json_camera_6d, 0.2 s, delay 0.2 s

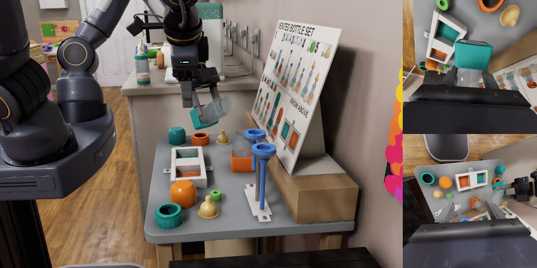R -30 -96 711, 2 68 74, -5 -73 68, 75. L 23 -69 977, 31 94 -11, 84 -22 50, 57. Base. Camera 432, -3 -93 -36
{"right": {"position": [-0.030, -0.096, 0.711], "rotation": [-0.998, 0.051, -0.023, -0.053, -0.734, 0.677], "gripper": 0.075}, "left": {"position": [0.023, -0.069, 0.977], "rotation": [-0.450, 0.244, 0.859, 0.837, -0.220, 0.500], "gripper": 0.057}, "base": [0.000, 0.000, 0.000]}

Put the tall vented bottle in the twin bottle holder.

{"right": {"position": [-0.029, -0.110, 0.810], "rotation": [-0.998, 0.063, -0.031, -0.070, -0.896, 0.438], "gripper": 0.075}, "left": {"position": [-0.017, -0.068, 0.969], "rotation": [-0.080, 0.380, 0.921, 0.990, -0.080, 0.119], "gripper": 0.044}, "base": [0.000, 0.000, 0.000]}
